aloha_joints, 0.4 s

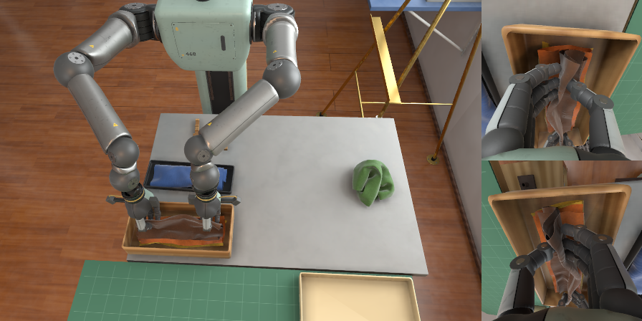R joints 108 17 -120 69 -66 21 -36, 678 -142 843, 11 5 -99, -99 -1 -11, 2, tips 0 -12 145, 23 8 147, 0 7 145, -23 8 146. L joints 106 7 -116 66 -67 19 -29, 667 45 842, 13 -4 -99, 99 0 13, 5, tips 0 13 145, 23 -10 147, 0 -10 146, -23 -10 146. Torso joints 607. Base. Camera 1097 208 1870, -54 -6 -84, -6 100 -4
[1.849, 0.114, -2.030, 1.149, -1.178, 0.326, -0.502, 0.04, 0.000, 0.013, 0.145, 0.023, -0.010, 0.147, 0.000, -0.010, 0.146, -0.023, -0.010, 0.146, 1.882, 0.297, -2.097, 1.210, -1.145, 0.365, -0.635, 0.01, 0.000, -0.012, 0.145, 0.023, 0.008, 0.147, 0.000, 0.007, 0.145, -0.023, 0.008, 0.146, 0.607, 0.000, 0.000, 0.000]

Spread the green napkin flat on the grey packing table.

[1.861, 0.116, -2.024, 1.154, -1.188, 0.332, -0.500, 0.10, 0.000, 0.016, 0.145, 0.023, -0.015, 0.147, 0.000, -0.015, 0.146, -0.023, -0.015, 0.146, 1.894, 0.299, -2.092, 1.215, -1.156, 0.371, -0.635, 0.09, 0.000, -0.016, 0.145, 0.023, 0.015, 0.147, 0.000, 0.015, 0.147, -0.023, 0.015, 0.146, 0.607, 0.000, 0.000, 0.000]
